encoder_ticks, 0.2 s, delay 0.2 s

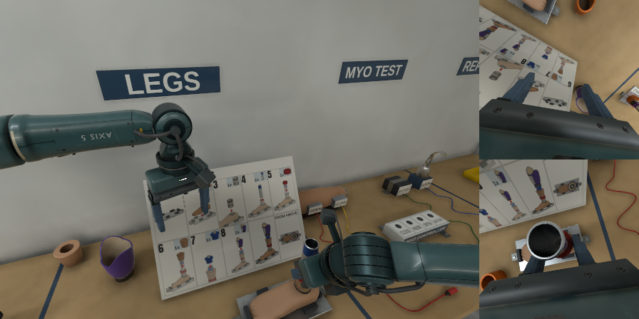R joints 90 38 -109 118 -131 57 68, 466 -70 119, 48 25 -84, 47 -88 0, 46. L joints 106 46 -101 102 -79 89 -79, 460 205 238, -1 1 -100, -71 70 1, 88. Torso joints 397. Base. Camera 119 17 573, 87 17 -47, 19 -98 0
3070,2477,805,3394,554,2694,2823,46,3250,2568,902,3208,1145,3062,1145,88,397,0,0,2048

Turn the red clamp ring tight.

3003,2276,890,3288,570,3107,3368,37,3252,2567,903,3207,1147,3064,1145,88,396,0,0,2048
